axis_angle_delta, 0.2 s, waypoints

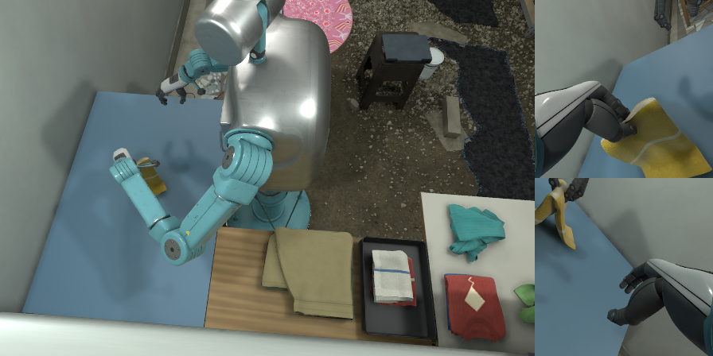R 396 -191 123, 14 3 -99, 97 21 15, 46, tips 15 16 124, 21 78 125, 4 77 125. L 485 103 127, 7 -6 -100, -68 73 -9, 5, tips 16 -29 125, 21 -49 125, 5 -49 126. Base. Camera -14 579 1213, 2 -40 -92, -100 -8 2

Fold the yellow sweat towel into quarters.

right position: 0.0 0.0 0.0; thumb: 0.0 0.0 0.0; index: 0.0 0.0 0.1; middle: 0.0 0.0 0.0
left position: 1.0 -1.1 2.0; rotation: -0.73 -0.68 0.00 1.9; gripper: 0.0; thumb: 0.3 -3.3 -1.3; index: -0.3 2.1 -1.1; middle: 0.0 1.1 -0.7
base: 0.0 0.0 0.0
